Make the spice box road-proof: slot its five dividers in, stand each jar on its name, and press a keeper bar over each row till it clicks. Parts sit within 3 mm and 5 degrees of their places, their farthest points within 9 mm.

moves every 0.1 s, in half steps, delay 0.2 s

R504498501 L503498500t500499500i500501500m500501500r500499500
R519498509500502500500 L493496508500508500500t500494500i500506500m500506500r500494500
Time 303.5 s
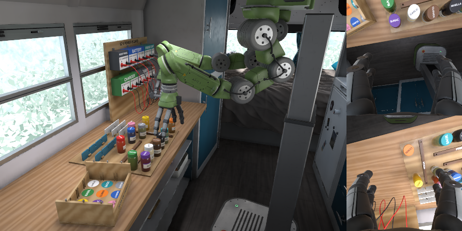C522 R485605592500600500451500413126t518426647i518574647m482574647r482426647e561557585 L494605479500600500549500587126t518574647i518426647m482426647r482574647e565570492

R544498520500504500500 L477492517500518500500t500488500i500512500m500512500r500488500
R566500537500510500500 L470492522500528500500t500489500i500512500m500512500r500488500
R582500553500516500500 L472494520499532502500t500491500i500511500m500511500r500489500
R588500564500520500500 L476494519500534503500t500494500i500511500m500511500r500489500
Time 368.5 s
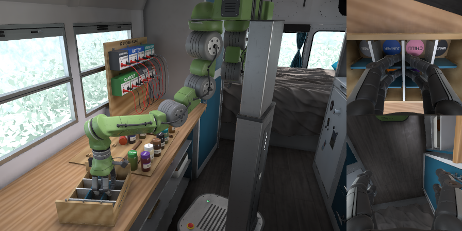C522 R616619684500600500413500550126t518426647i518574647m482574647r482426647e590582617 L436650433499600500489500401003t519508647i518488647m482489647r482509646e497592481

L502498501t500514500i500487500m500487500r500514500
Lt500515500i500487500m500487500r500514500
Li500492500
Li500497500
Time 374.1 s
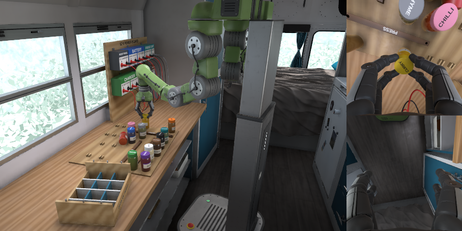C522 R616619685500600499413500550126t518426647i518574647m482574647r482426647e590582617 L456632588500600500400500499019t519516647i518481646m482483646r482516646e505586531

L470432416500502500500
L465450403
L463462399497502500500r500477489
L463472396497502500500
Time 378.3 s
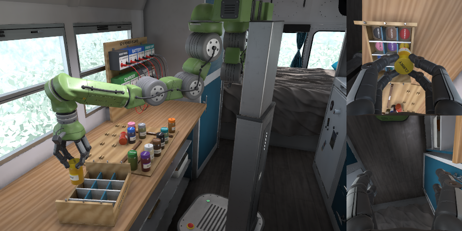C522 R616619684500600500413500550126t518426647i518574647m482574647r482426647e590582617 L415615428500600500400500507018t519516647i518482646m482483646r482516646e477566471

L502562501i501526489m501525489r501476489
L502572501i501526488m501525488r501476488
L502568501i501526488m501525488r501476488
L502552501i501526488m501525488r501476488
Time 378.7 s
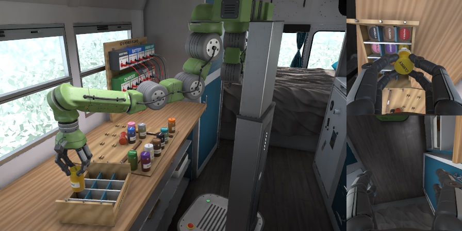C522 R616619684500600500413500550126t518426647i518574647m482574647r482426647e590582617 L415627428500600501400500507018t519516647i518482646m482483646r482516646e478573472

L503534500i501525489m501525489r501476489
L503520500i501525489m501525489r501476489
L503512500i501526489m501525489r501476489
Li501526488m501525488r501476488
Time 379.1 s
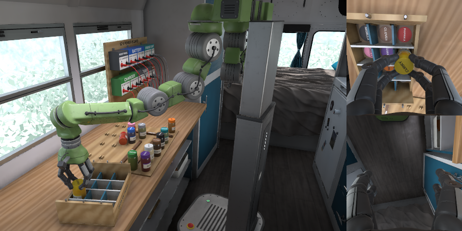C522 R616619684500600500413500550126t518426647i518574647m482574647r482426647e590582617 L415638428500600500400500507018t519516647i518482646m482483646r482516646e478576472

L503502500i501526488m502525489r501476488
Li502525488m502525489r502476488
Li502525488m502525489r502476488
Li502525488m502525489r502476488
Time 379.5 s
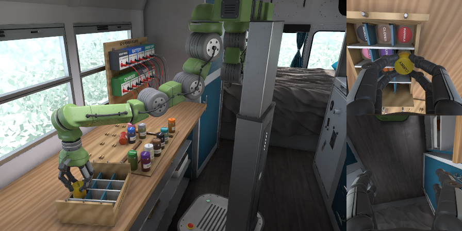C522 R616619684500600500413500550126t518426647i518574647m482574647r482426647e590582617 L415639428499600500400499507020t519517647i518481646m482482646r482516646e478577472

Lt499490496i501513495m501513495r501487495
Lt500499500i500500501m500501500r500499500
Lt500501500i500499500m500499500r500501500
Lt500502500i500499500m500499500r500501500
Lt500502500i500499500m500498500r500501500
Lt500502500i500498500m500498500r500502500
Lt499508500i500492500m500493500r500508500
Lt499508500i500491500m500492500r500509500
Li500495500m500495500r500508500
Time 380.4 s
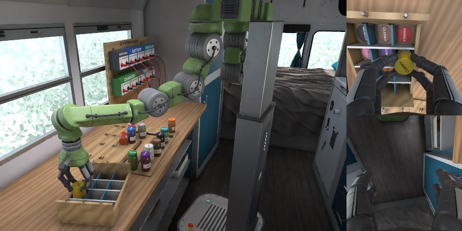C522 R616619684500600500413500550126t518426647i518574647m482574647r482426647e590582617 L415639428499600500400499507028t519521647i518478647m482479647r482520646e479577472

Lt500501500i500501500r500502500
L502488501i500502500
L502472501i500502500
L504460511
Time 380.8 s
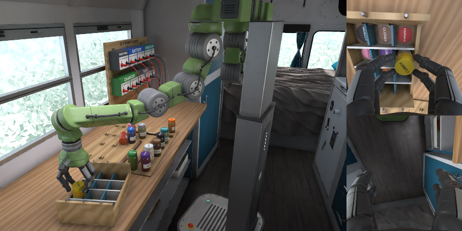C522 R616619684500600500413500550126t518426647i518574647m482574647r482426647e590582617 L415638428499600500400499507037t519526647i518474647m482474647r482527646e479577472

L508454533500498500500
L514456560500494500500
L517464587501488498500
L520474605501484498500
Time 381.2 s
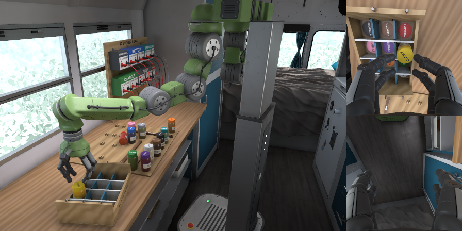C522 R616619684500600500413500550126t518426647i518574647m482574647r482426647e590582617 L416629435499600500400499505036t519526647i518474646m482474647r482526646e481576476

L522482609501482498500
Re500502500 L522488609501482498500e536510556
L520492608501480498500
L520496608501480498500
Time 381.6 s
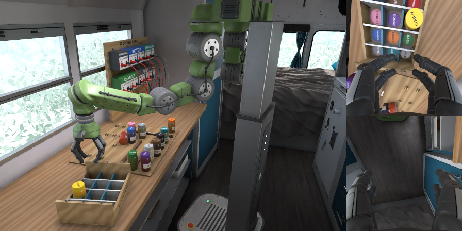C522 R616619685500600500413500550126t518426647i518574647m482574647r482426647e590582617 L420625458499600499400499492036t519526647i518474646m482474647r482526646e489580489

L522498609501480498500
L520498611503482500500
L520498611504482498500
L522500609503480497500
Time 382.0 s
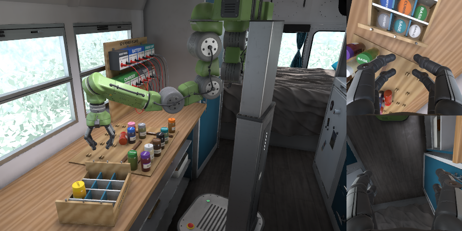C522 R616619685500600500413500550126t518426647i518574647m482574647r482426647e590582617 L424624482498600499403498478036t519526647i518474646m482474647r482526646e497583499

L520500608501480498500
L520502608503482500500
L520502608503482500500
L520502608501480498500
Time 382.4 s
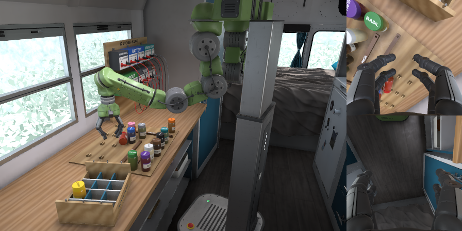C522 R616619685500600500413500550126t518426647i518574647m482574647r482426647e590582617 L428624506499600500407499464036t519526647i518474646m482474647r482526646e502586506

L520502608501480498500
L521504606503482500500
L520504605503482500500
L520506605503480500500
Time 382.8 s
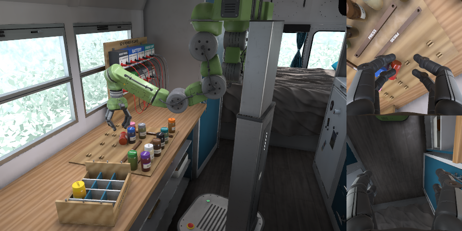C522 R616619685500600500413500550126t518426647i518574647m482574647r482426647e590582617 L433625530499600499413499451036t519526647i518474646m482474647r482526646e503588512

L520508605503480500500
L520514602503484500500
L518520598503486500500
L514526578501490498500
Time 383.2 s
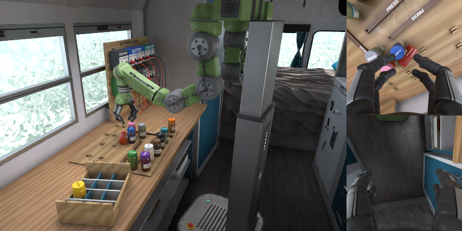C522 R616619685500600500413500550126t518426647i518574647m482574647r482426647e590582617 L437627553499600500421499439036t519526647i518474646m482474647r482526646e501591520

L510532549502494501500
L506526524
L502512507
L500502497
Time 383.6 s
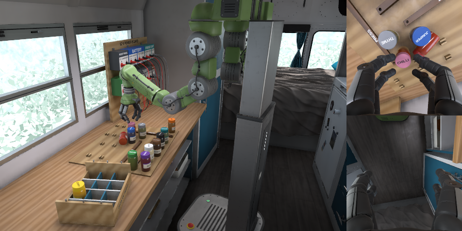C522 R616619685500600499413500550126t518426647i518574647m482574647r482426647e590582617 L439633566499600500424499435036t519526647i518474646m482474647r482526646e500596525

L500498494501500498500
hold
hold
L500516497t500494500i500505500m500505500r500496500
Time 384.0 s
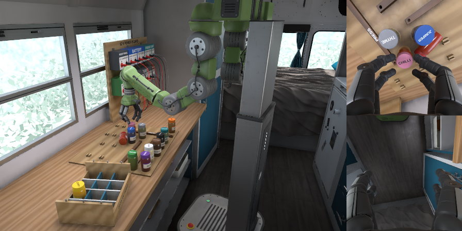C522 R616619685500600500413500550126t518426647i518574647m482574647r482426647e590582617 L439634566500600500424500434036t519526647i518474646m482474647r482526646e500596525

L500530497
L500528497t500494500i500505500m500505500r500496500
L500518497t500494500i500505500m500505500r500496500
Lt500497500i500505500m500505500r500496500
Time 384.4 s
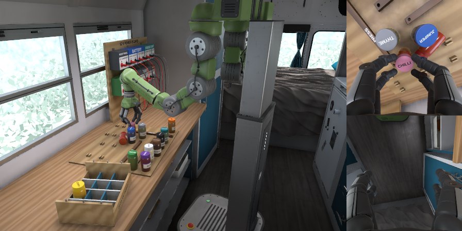C522 R616619685500600500413500550126t518426647i518574647m482574647r482426647e590582617 L439638566500600500424500435026t519520647i518479646m482478647r482523646e500598525

Lt500500499i500499500m500505500r500496500
Li500499500m500500499r500496500
Lt500495498i500505498m500505498r500496499
Lt500488497i500515495m500514495r500488496
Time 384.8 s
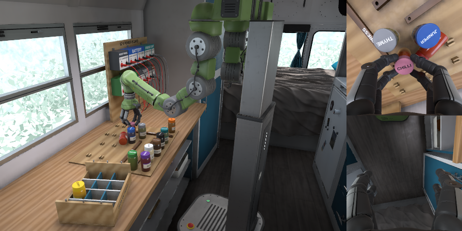C522 R616619685500600500413500550126t518426647i518574647m482574647r482426647e590582617 L439639566500600500424500435024t519520647i518480647m482481647r482520647e500599525

L501496498t500484495i500521492m500521492r500482493
L501476498
L501450496r500483493
L499424489t499486494i500520492m500520492r500481492
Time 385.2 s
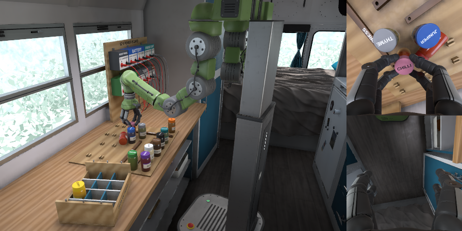C522 R616619685500600500413500550126t518426647i518574647m482574647r482426647e590582617 L439637566500600500424500435018t519516646i518482646m482483646r482518646e500598525

L497406482500502500500t499485494i500521491m500521491r500480491
L493404465500508500500t499483493i500524490m500524490r500478490
L492414445498512499500t499482492i500525489m500525489r500476489
L488440420498514499500m500525488
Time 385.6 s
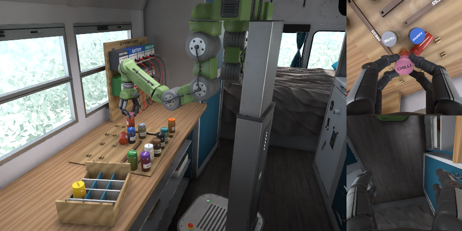C522 R616619685500600499413500550126t518426647i518574647m482574647r482426647e590582617 L438619562499600501423500437017t519516646i518483646m482483646r482517646e499585524

L485468402500516500500
L484488393500518500500
L486496392500518500500
L490500393500518500500
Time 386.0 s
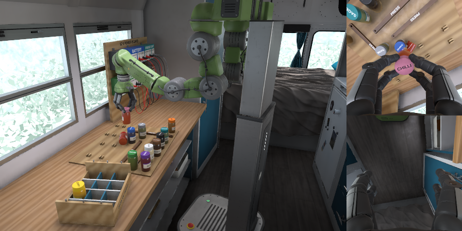C522 R616619685500600500413500550126t518426647i518574647m482574647r482426647e590582617 L435611542500600501416500446017t519516646i518483646m482483646r482517646e502576516

L493500393497518500500
L497498391497518500500
L498498392499518502500e507498474
L500498391499516502500e503500476
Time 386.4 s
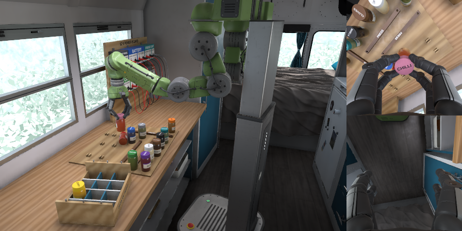C522 R616619685500600500413500550126t518426647i518574647m482574647r482426647e590582617 L433611519500600501409500458017t519516646i518483646m482483646r482517646e505574509

L503500391498516499500e498500475
L504500392498518499500e497498476
L507500392499518502500e495498475
L508498393499518502500e494498473
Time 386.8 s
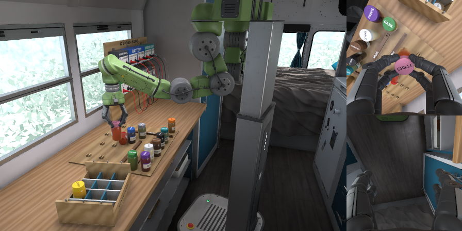C522 R616619685500600500413500550126t518426647i518574647m482574647r482426647e590582617 L434611496500600501404501471017t519516646i518483646m482483646r482517646e505575504

L511500393497518500500e490500472
L511500393497518500500e488498468
L513500394499518502500
L516500394499518502500
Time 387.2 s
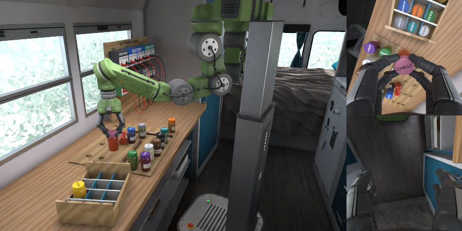C522 R616619685500600500413500550126t518426647i518574647m482574647r482426647e590582617 L436611472500600501401500484017t519516646i518483646m482483646r482517646e504574497

L517500393497516500500
L518500394498516499500
L520502395500518500500
L519504400499516502500
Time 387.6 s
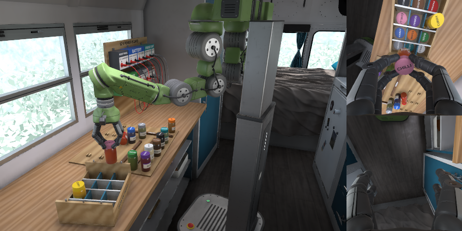C522 R616619684500600500413500550126t518426647i518574647m482574647r482426647e590582617 L439612449500600501400500497017t519516646i518483646m482483646r482517646e501572488

L518508407497512500500
L513510427497508500500
L511510451
L505506476
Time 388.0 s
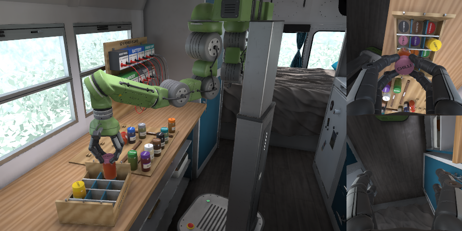C522 R616619684500600500413500550126t518426647i518574647m482574647r482426647e590582617 L443614429500600501400500507017t519516646i518483646m482483646r482517646e498570479

hold
hold
hold
Lm501524489
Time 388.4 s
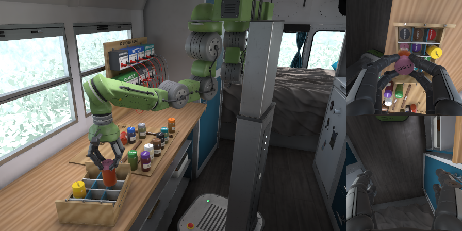C522 R616619684500600500413500550126t518426647i518574647m482574647r482426647e590582617 L443615426500600500400500507017t519516646i518483646m482483646r482517646e497571477

L503500500
L503518500499500502500
L502538501499500504500
L502558501
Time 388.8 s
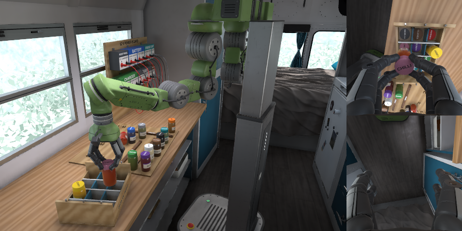C522 R616619684500600500413500550126t518426647i518574647m482574647r482426647e590582617 L443616426500600500400500507017t519516646i518483646m482483646r482517646e498572478

L500572500
L500572500
L500560500
L503544500
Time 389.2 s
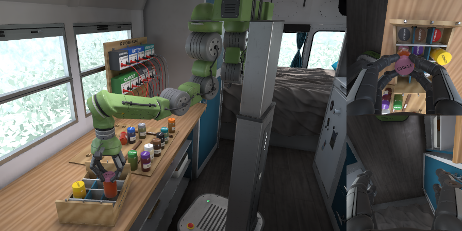C522 R616619684500600500413500550126t518426647i518574647m482574647r482426647e590582617 L443631426499600500400499507017t519516646i518483646m482483646r482517646e499580479

L503530500
L502516501
L500508500
Li501525488m501524489r501476488
